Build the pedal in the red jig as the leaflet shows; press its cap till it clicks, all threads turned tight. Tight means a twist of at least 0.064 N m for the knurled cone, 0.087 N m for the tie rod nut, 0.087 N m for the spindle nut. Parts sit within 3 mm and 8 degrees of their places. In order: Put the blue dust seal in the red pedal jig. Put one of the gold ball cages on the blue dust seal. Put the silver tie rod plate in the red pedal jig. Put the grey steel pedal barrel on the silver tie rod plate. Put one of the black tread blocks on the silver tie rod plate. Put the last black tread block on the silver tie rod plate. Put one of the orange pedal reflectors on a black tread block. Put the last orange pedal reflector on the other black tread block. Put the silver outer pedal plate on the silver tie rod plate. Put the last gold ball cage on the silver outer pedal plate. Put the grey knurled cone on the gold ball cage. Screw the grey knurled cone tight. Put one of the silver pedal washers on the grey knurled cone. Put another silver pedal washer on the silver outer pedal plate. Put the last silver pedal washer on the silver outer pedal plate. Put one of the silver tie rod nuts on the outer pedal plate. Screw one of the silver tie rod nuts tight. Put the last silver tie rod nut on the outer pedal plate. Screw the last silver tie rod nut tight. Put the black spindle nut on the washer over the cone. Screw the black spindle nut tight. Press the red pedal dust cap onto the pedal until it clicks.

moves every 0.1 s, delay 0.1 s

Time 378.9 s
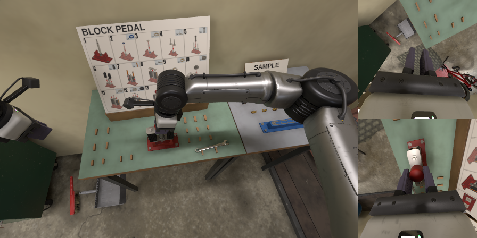C561 R484620308476597497486500599028e576574303 L402605297510598515584500446015e355560221 E492560

R499500500
R499499500
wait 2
R499502500
R499504500
R499506500
R499509500e500502500
R499511500e499502500
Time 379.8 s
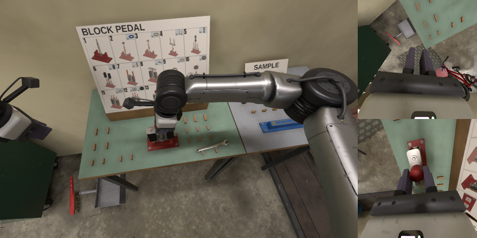C561 R483620308476597497486500599028e576574303 L403605297510598515584500446015e355560221 E492560

R500513500
hold
hold
R500508500
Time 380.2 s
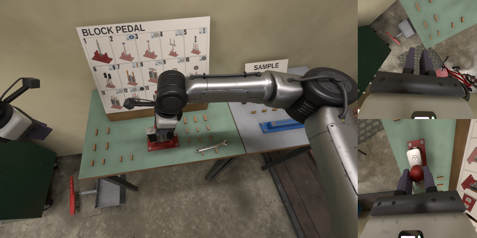C561 R484621308476597497486500599028e576574303 L402606297510598515584500446015e355560221 E492560

R499504500
R499502500
R499500500
R500499500
hold
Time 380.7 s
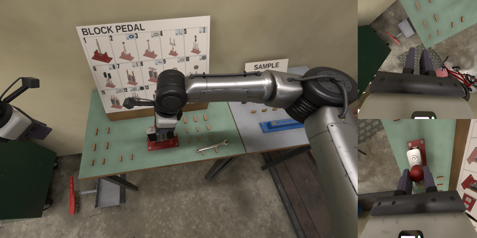C561 R484620308476597497486500599028e576573303 L402605297510598515584500446015e355560221 E492560

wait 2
R499502500
R499505500
R500508500
R500511500
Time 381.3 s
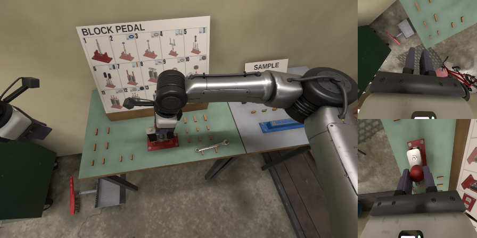C561 R483620308476597497486500599028e576574303 L403605297510598515584500446015e355560221 E492560

R500513500
R500516500
hold
R500515500
R500511500
R500506500
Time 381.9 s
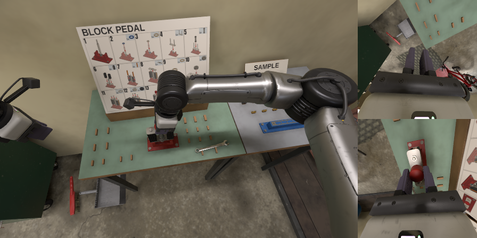C561 R483621308475597497486500599028e576574303 L402606297510598515584500446015e355560221 E492560

R500502500
R500500500
R500499500
hold
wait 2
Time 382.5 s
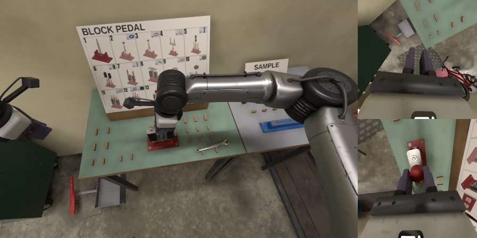C561 R484620308476597497486500599028e576574303 L402605297510598515584500446015e355560221 E492560

R500498500
hold
hold
hold
R500498500500500499514
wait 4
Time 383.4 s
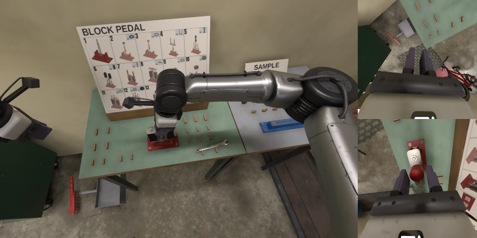C561 R483620308476597497486500599042e576573303 L402605297509598515584500446015e355560221 E492560

hold
R500496500500500500540
R501487500500500500540
R509482502500500500540
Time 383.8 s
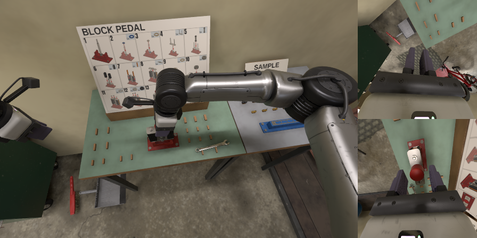C561 R484619308477597497486500599055e576573303 L402605297509598515584500446015e355560221 E492560

R524484505500500500534
R539489507e536493492
R548492508e544494488 Le500500500
R551494509e545497485
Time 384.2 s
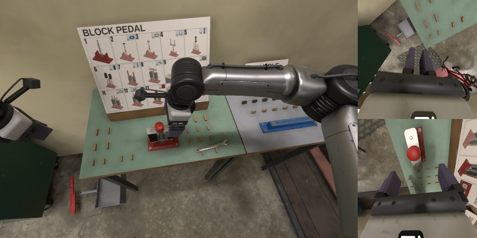C561 R495613310477597497486500599091e584571301 L402606297510598515584500446015e355561221 E492560

R552496509e546500482
R551493509e544497480
R551495509
R549495508
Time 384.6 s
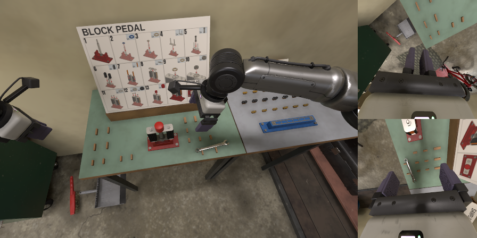C561 R516610314476597497486500599094e604569294 L402605297510598515584500446015e355560221 E492560

R546495507
R538496506
R528498505
R516499504
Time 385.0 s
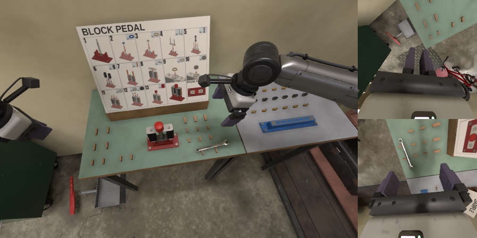C561 R534608317476597497486500599094e618569285 L402605297510598515584500446015e355560221 E492560

hold
hold
hold
hold
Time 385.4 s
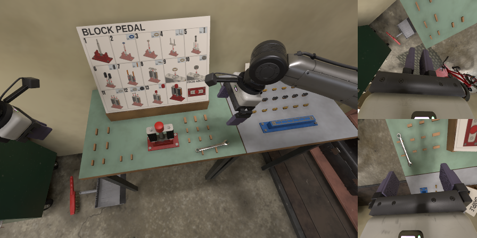C561 R537608317477597497486500599094e621569282 L402605297509598515584500446015e355560221 E492560

hold
hold
hold
hold
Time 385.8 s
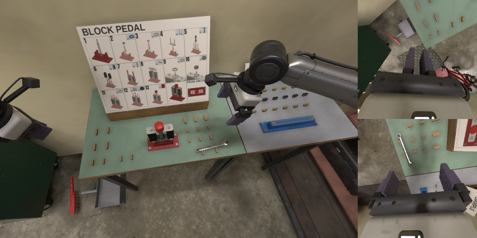C561 R537608317477597497486500599094e621569283 L402605297509598515584500446015e355560221 E492560

hold
hold
hold
hold
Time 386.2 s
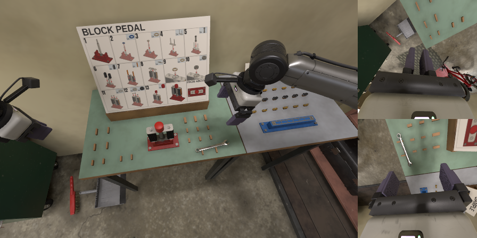C561 R537608317477597497486500599094e621569283 L402605297509598515584500446015e355560221 E492560

done
